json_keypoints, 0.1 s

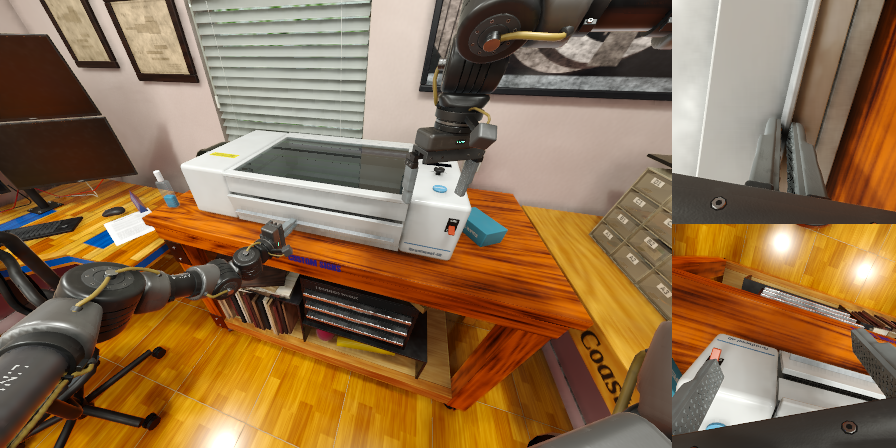R 474 -306 1268, 0 0 -100, 0 100 0, 110. L 775 -23 1021, 76 -65 0, 0 0 -100, 7. Camera 139 -24 1488, 77 -19 -61, -24 -97 0
{"right": {"points": [474.3, -306.9, 1387.5, 474.0, -371.4, 1267.2, 473.8, -241.4, 1267.8]}, "left": {"points": [683.8, 55.9, 1021.1, 774.6, -22.7, 1007.8, 774.5, -22.7, 1035.2]}}

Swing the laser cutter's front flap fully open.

{"right": {"points": [470.3, -303.2, 1390.3, 470.3, -368.0, 1270.2, 470.2, -238.0, 1270.4]}, "left": {"points": [672.0, 65.3, 1018.4, 761.4, -13.7, 994.5, 762.6, -14.3, 1034.8]}}
